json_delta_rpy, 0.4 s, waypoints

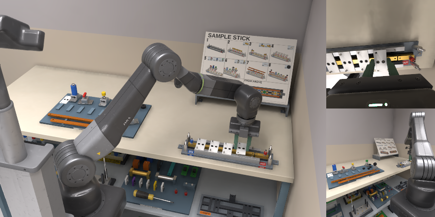R 427 -523 54, 0 0 -100, 0 -100 0, 35. Base. Camera -699 -518 933, 81 23 -54, 26 -96 -1

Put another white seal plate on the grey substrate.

{"arm": {"position": {"x": 0.0, "y": -0.2, "z": -12.2}, "rotation": {"roll": -0.1, "pitch": -0.3, "yaw": 0.5}, "grip": 0.22}, "base": {"forward": 0.0, "left": 0.3, "turn_left": 0.0}}
